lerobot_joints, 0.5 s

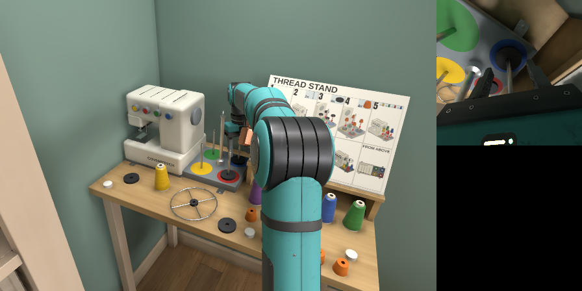R joints 63 26 79 -3 83 163, 421 -728 74, -10 10 -99, -71 -70 0, 64. Base. Camera 164 133 632, 32 -80 -51, -92 -39 4
{"j1.pos": 63.0, "j2.pos": 25.5, "j3.pos": 79.4, "j4.pos": -2.6, "j5.pos": 82.6, "j6.pos": 162.7, "grip.pos": 59, "forward.pos": 0.0, "left.pos": 0.0, "turn_left.pos": 0.0}

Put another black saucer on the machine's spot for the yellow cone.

{"j1.pos": 63.0, "j2.pos": 24.4, "j3.pos": 70.0, "j4.pos": -2.4, "j5.pos": 93.0, "j6.pos": 162.2, "grip.pos": 59, "forward.pos": 0.2, "left.pos": 0.1, "turn_left.pos": 0.0}
